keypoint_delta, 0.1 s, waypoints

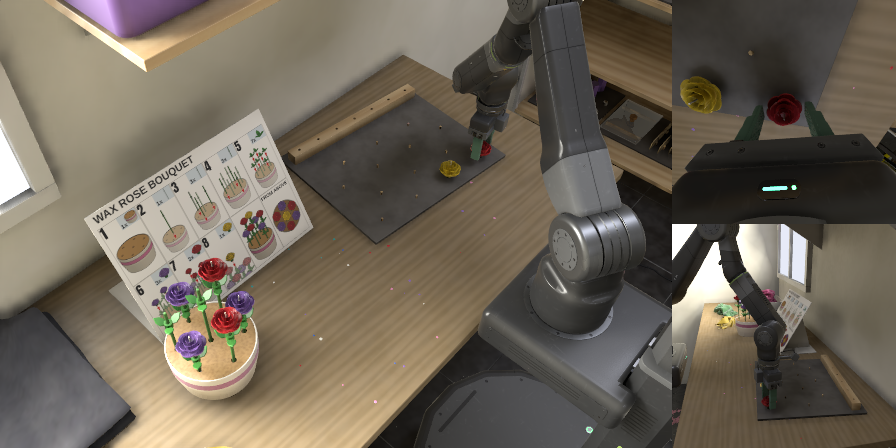R 355 1127 1225, 0 100 0, 55 -1 84, 58. Base. Camera 1988, 0 76 65, 100 0 0

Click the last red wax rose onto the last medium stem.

R500499501509500513490501484 B501500500
